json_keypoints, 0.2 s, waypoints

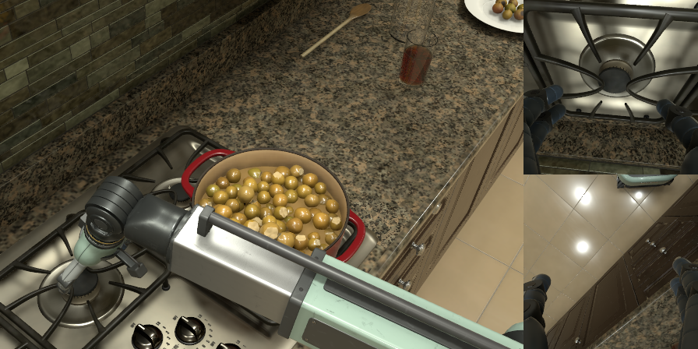R 573 -303 225, 0 0 -100, 0 100 0, 126, tips 0 -75 146, 12 74 147, -12 74 147. L 427 705 118, 33 25 -91, -71 71 -6, 99, tips 0 59 145, 12 -58 146, -12 -57 147. Camera -240 567 981, 69 -14 -71, -14 -99 5
{"right": {"points": [572.7, -303.0, 345.1, 572.7, -376.2, 225.2, 572.7, -230.1, 225.1], "thumb": [0.0, -74.9, 145.6], "index": [11.5, 73.6, 146.7], "middle": [-11.5, 73.6, 146.7]}, "left": {"points": [387.8, 675.1, 226.9, 385.0, 747.3, 114.1, 469.1, 663.2, 121.0], "thumb": [0.0, 58.7, 145.2], "index": [11.5, -57.9, 146.2], "middle": [-11.5, -57.3, 146.8]}}

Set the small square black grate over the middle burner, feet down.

{"right": {"points": [573.0, -302.5, 345.3, 573.0, -375.6, 225.3, 573.0, -229.5, 225.2]}, "left": {"points": [370.9, 657.9, 258.4, 367.6, 730.0, 145.4, 451.3, 644.9, 151.8], "thumb": [0.0, 58.8, 145.2], "index": [11.5, -58.1, 146.2], "middle": [-11.5, -57.2, 146.7]}}
